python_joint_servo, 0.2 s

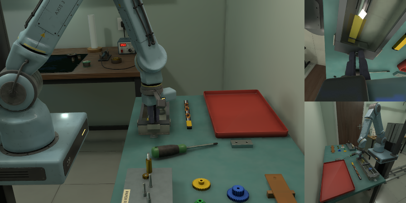R joints -10 31 7 131 -18 23 -99, 421 103 54, -1 -1 -100, 85 52 -1, 7. Torso joints 449. Base. Camera 481 -853 498, -6 93 -37, 100 4 -5
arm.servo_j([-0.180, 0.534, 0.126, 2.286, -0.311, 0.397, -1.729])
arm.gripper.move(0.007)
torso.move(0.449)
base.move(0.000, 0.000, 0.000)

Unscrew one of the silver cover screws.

arm.servo_j([-0.065, 0.548, 0.268, 2.280, -0.513, 0.419, -2.078])
arm.gripper.move(0.000)
